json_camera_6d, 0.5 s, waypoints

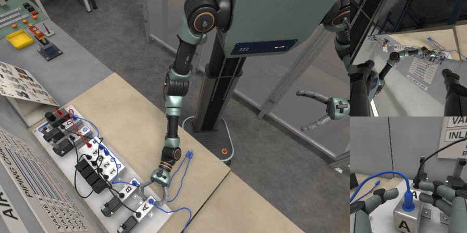R -108 364 799, -39 82 -42, -92 -37 13, 34, tips 0 -26 130, 12 25 131, -12 25 131. L 526 -25 783, -94 6 34, 1 99 -16, 126, tips 0 75 145, 12 -74 147, -12 -74 147. Base. Camera 1780, 2 -51 -86
{"right": {"position": [-0.108, 0.364, 0.799], "rotation": [0.049, -0.438, -0.898, -0.919, -0.372, 0.131], "gripper": 0.034, "thumb": [0.000, -0.026, 0.130], "index": [0.012, 0.025, 0.131], "middle": [-0.012, 0.025, 0.131]}, "left": {"position": [0.526, -0.025, 0.783], "rotation": [0.346, 0.149, 0.926, 0.007, 0.987, -0.161], "gripper": 0.126, "thumb": [0.000, 0.075, 0.145], "index": [0.012, -0.074, 0.147], "middle": [-0.012, -0.074, 0.147]}, "base": [0.000, 0.000, 0.000]}

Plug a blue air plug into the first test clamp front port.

{"right": {"position": [-0.116, 0.376, 0.782], "rotation": [0.050, -0.439, -0.897, -0.919, -0.372, 0.131], "gripper": 0.034, "thumb": [0.000, -0.026, 0.130], "index": [0.012, 0.025, 0.131], "middle": [-0.012, 0.025, 0.131]}, "left": {"position": [0.526, -0.025, 0.783], "rotation": [0.346, 0.149, 0.926, 0.007, 0.987, -0.162], "gripper": 0.126, "thumb": [0.000, 0.075, 0.145], "index": [0.012, -0.074, 0.147], "middle": [-0.012, -0.074, 0.147]}, "base": [0.000, 0.000, 0.001]}
